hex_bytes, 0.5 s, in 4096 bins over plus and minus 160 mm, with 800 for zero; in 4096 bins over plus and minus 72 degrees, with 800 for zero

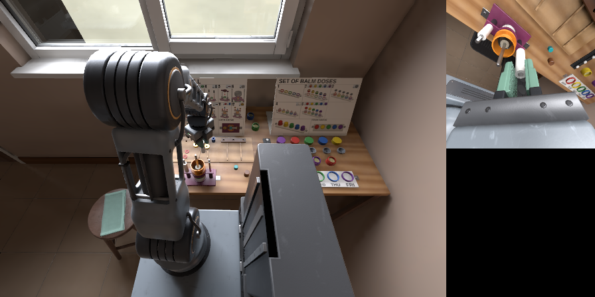R -82 580 450, 0 100 1, 66 0 75, 17. Base. Head -89 54. Camera 1547, 0 81 58, 100 0 0

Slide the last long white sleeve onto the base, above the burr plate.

62A7767A57FE7FB7F9ED2800800800800800
